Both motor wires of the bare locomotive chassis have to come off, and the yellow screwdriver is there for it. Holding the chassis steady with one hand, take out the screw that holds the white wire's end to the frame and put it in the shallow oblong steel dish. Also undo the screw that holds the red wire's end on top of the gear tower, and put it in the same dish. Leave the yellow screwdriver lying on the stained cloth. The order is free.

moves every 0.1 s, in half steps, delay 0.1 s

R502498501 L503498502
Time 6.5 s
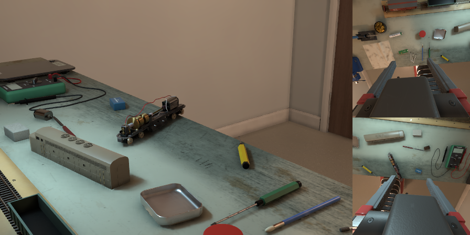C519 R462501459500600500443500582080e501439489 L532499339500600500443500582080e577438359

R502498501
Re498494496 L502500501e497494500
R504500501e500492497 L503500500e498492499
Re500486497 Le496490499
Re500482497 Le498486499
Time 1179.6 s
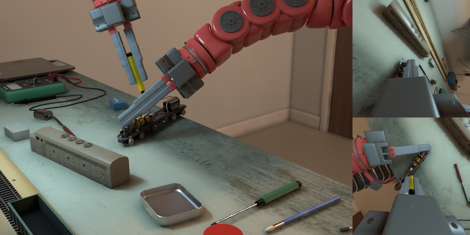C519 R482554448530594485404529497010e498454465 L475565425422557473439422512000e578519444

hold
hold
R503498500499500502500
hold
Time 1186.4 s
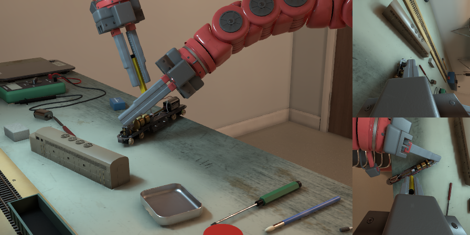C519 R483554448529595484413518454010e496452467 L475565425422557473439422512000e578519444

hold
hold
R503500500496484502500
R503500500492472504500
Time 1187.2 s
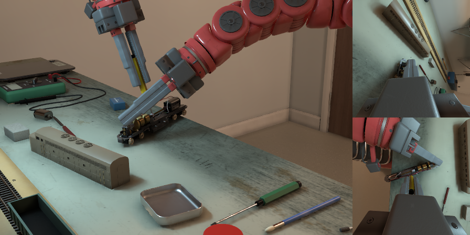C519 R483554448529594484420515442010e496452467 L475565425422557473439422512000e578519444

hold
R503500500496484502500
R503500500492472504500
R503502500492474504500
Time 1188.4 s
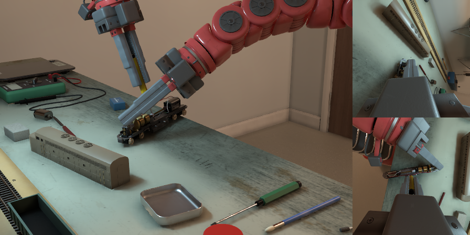C519 R483554448529594484429511431010e495452467 L475565425422557473439422512000e578519444

R503502500492474504500
R503502500492474504500
hold
R503500500499492502500
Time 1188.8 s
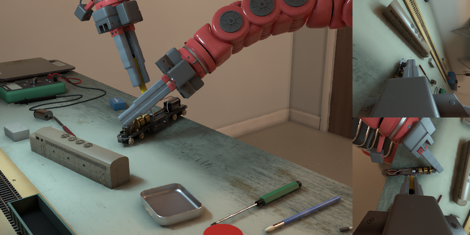C519 R483554448530594484437507422010e495452467 L475565425422557473439422512000e578519444

hold
hold
hold
R503502500496486502500
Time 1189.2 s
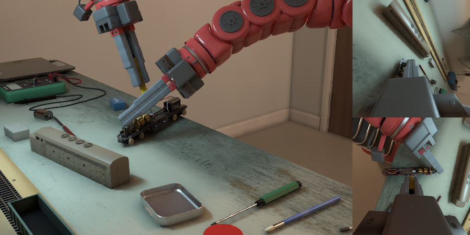C519 R483554448530594485438506421010e495452467 L475565425422557473439422512000e578519444

R503502500492474504500
R504502501492474504500
hold
hold
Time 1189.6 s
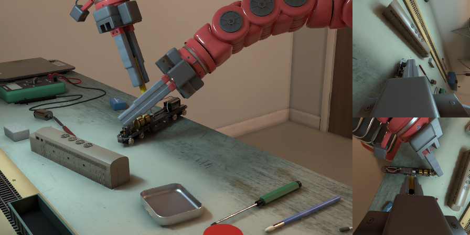C519 R483554448530594484448502415010e495452467 L475565425422557473439422512000e578519444

hold
hold
R503502500496484502500
R503502500492472504500
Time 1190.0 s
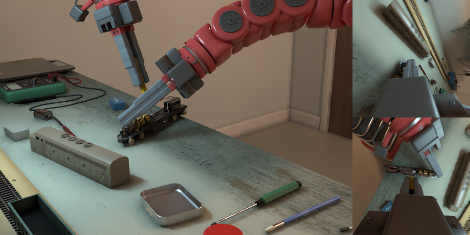C519 R483554448530594484449502414010e495452467 L475565425422557473439422512000e578519444

R504502501492474504500
R503502500496484502500
hold
hold
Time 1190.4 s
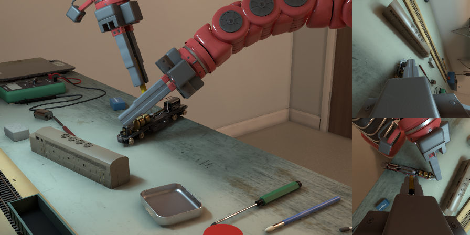C519 R483554448530594484460497408010e494452468 L475565425422557473439422512000e578519444

hold
R506500499496484505500
R504500498493472505500
R503500500493474505500
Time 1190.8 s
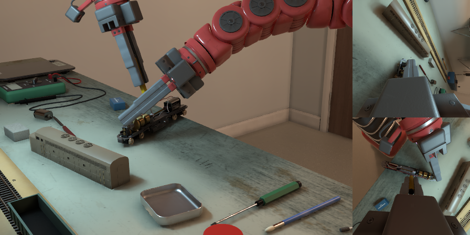C519 R483554448530594485467495406010e494451467 L475565425422557473439422512000e578519444

R503502500496484502500
hold
hold
hold
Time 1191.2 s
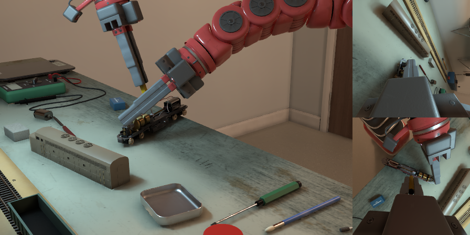C519 R483554448530594485474493404010e494451467 L475565425422557473439422512000e578519444

R503502500496486502500
R503502500492474504500
R503502500492474504500
hold
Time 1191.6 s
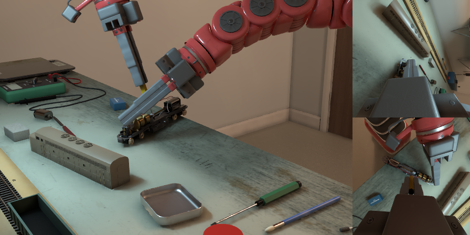C519 R483554448530594485481490402010e494452467 L475565425422557473439422512000e578519444

hold
hold
hold
R504500501498490503500
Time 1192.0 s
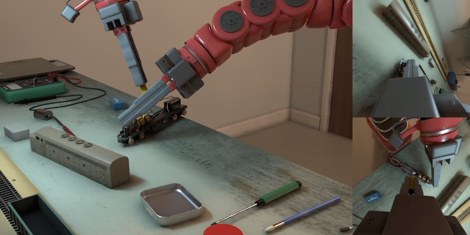C519 R483554448530594485486489402010e494452467 L475565425422557473439422512000e578519444

R504500501495484503500
R504500501495484503500
hold
hold
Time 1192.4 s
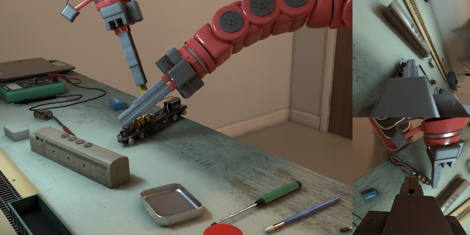C519 R483554448530594485494486401010e494451467 L475565425422557473439422512000e578519444

hold
hold
R503500500
R501498498
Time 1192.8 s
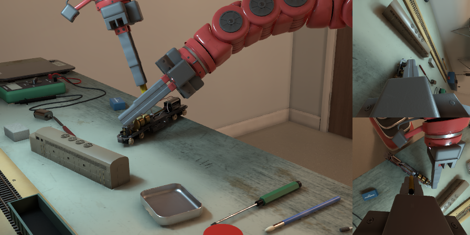C519 R483554448529594485495486401010e494451468 L475565425422557473439422512000e578519444

R500494500
R497492500
R498492503
R499494502
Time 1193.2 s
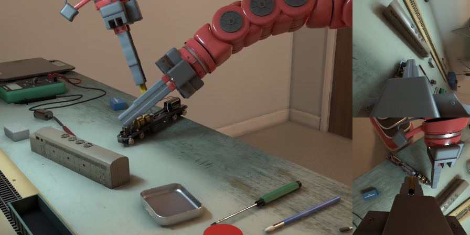C519 R483554448530594485495486401010e494451467 L475565425422557473439422512000e578519444

hold
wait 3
R500498500
hold
hold
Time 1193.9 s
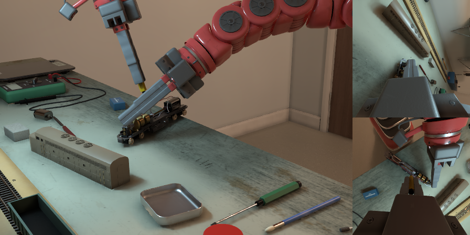C519 R483554448530594485494486401010e494451468 L475565425422557473439422512000e578519444

hold
R501498498512536494500
R501498498524572489500
R501498498532600485500e510516490
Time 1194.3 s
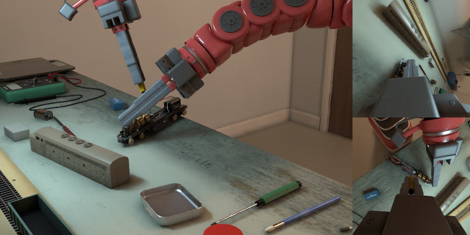C519 R482554448530594485485489402010e494451468 L475565425422557473439422512000e578519444

R500496497536610483500
R501496498536614483500
R504498501536616483500
R503498500536616483500
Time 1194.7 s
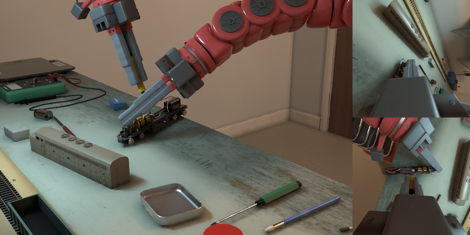C519 R482554448530594485431511428010e495453466 L475565425422557473439422512000e578519444

R501498498538616481500
R500498500538616481500e517522485
R501498498539616482500
R504498501538616481500
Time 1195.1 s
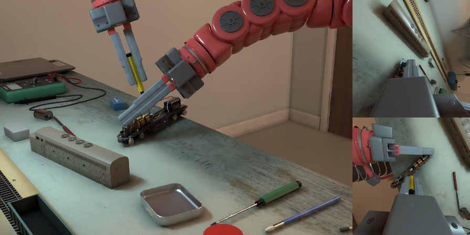C519 R482554448530594485405528489010e497454465 L475565425422557473439422512000e578519444

R503498500536610483500
R500496500526580490500
hold
hold
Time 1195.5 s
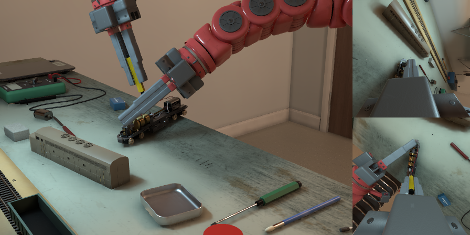C519 R482554448530594486417533545010e500457464 L475565425422557473439422512000e578519444

hold
R503498500
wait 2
R502500497
R501504496
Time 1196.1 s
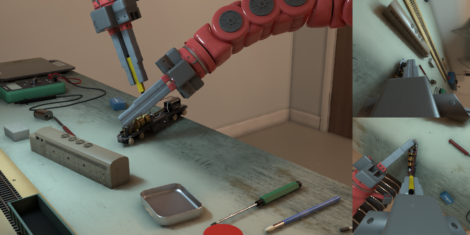C519 R482554448530594486419533549010e500456463 L475565425422557473439422512000e578519444

R500506497
R500506500500502500500
R499502502
R498500503
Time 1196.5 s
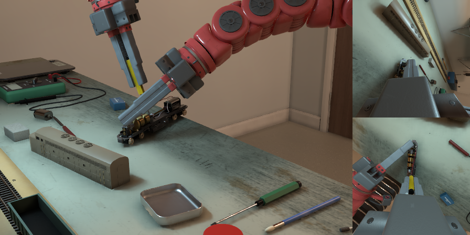C519 R482555447530594486419533549010e500458463 L475565425422557473439422512000e578519444

R496498505500500500500
R495498506
R493498505
R493498505
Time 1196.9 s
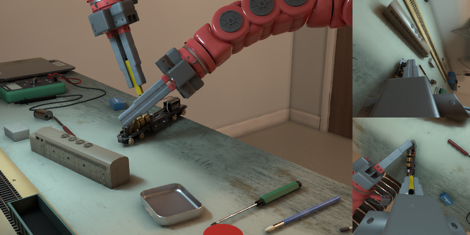C519 R481555448530594485420533549010e499459464 L475565425422557473439422512000e578519444

R495498503
hold
R499498502
hold
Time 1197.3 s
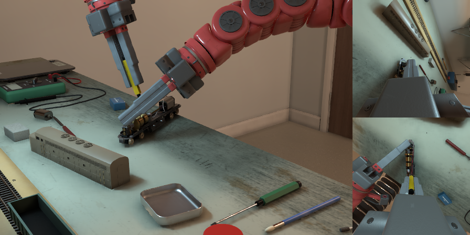C519 R480555448530594485419533549010e499460464 L475565425422557473439422512000e578519444

R503498500
R506494499
R506490499
R506488499
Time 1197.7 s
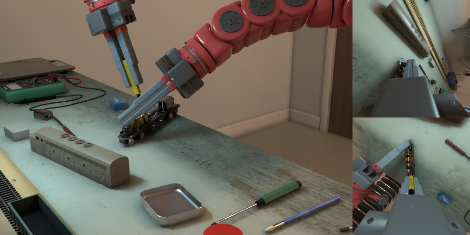C519 R480555448530594485419533549010e499460464 L475565425422557473439422512000e578519444

hold
hold
hold
hold
R503498500512538494500
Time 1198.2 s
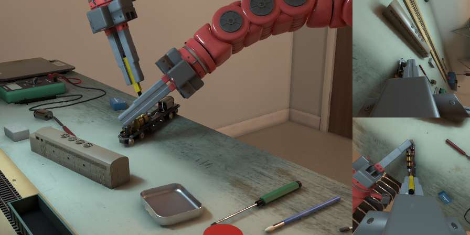C519 R480554448530594485419533549010e499458464 L475565425422557473439422512000e578519444

R503498500524576489500
R502498501534606483500
R502498501538618481500
R503498502538622481500
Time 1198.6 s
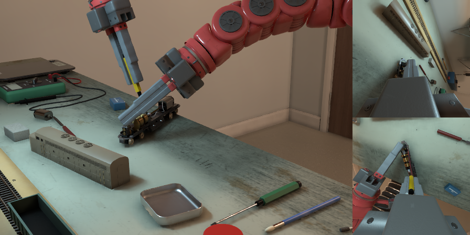C519 R480554448530594486441530575010e500459464 L475565425422557473439422512000e578519444

R504496501538622481500
R503496500538622481500
R501496498538616481500
R501498498528584487500
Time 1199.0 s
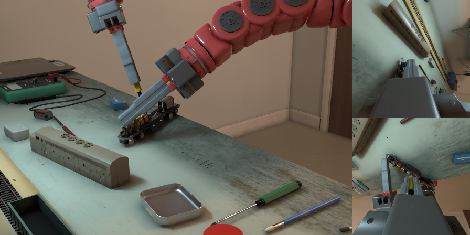C519 R480554449530594485506514599010e501460464 L475565425422557473439422512000e578519444

R503496500515548494500
hold
hold
hold
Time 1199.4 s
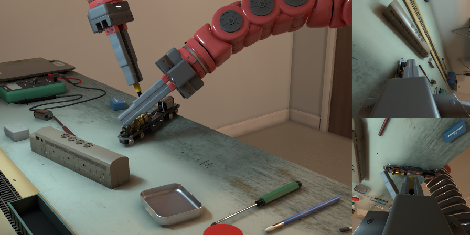C519 R480554449530594485542501591010e501460464 L475565425422557473439422512000e578519444

hold
R504498508491500505500
R509498515480500512500
R512500520472500516500
